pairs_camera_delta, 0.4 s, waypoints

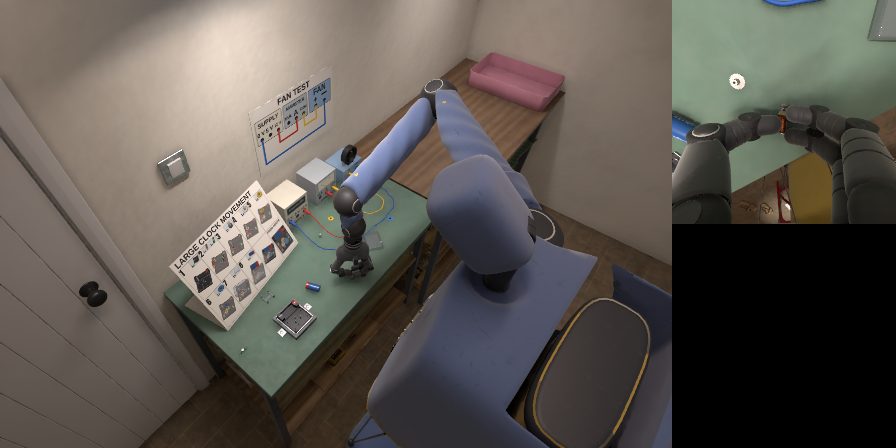R 56 177 1446, 1 65 76, 98 -15 12, 3, tips 0 -14 159, 15 11 160, -15 11 160. Base. Camera 1233, -1 -65 -76

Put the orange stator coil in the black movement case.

position x=+0 y=-5 z=-7 rotation rx=+0.0 ry=+0.0 rz=-0.1 grip=-3 thumb thumb_x=+0 thumb_y=+2 thumb_z=-2 index index_x=+0 index_y=-1 index_z=-1 middle middle_x=+0 middle_y=-1 middle_z=-1
